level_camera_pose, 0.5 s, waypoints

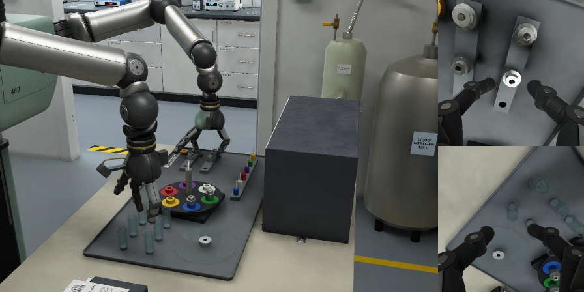R -160 549 951, 0 100 0, -55 -1 84, 40, tips 0 -30 145, 23 101 131, 0 28 147, -23 101 131. L -28 623 1441, -1 100 0, 100 1 -7, 38, tips 0 29 145, 23 -102 129, 0 -27 147, -23 -102 129. Base. Camera 670, 0 38 92, 100 0 0
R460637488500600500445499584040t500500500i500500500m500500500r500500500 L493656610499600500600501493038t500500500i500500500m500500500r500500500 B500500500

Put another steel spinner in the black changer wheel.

Ri500502498r500502498 L493660611500600500600500493021t500491500i500499500m500508500r500499500
